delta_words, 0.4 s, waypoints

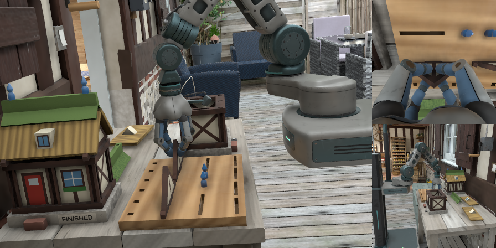R -65 377 1162, -1 100 0, -77 0 -63, 17, tips 0 -18 156, 18 0 156, 0 18 157, -19 0 157. Base. Camera 460, -2 25 97, 100 10 0

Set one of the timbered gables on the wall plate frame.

R right 1 up 18 away 1 tipaway 0 close 15t500513493i480500489m500480489r520500489 B500500500
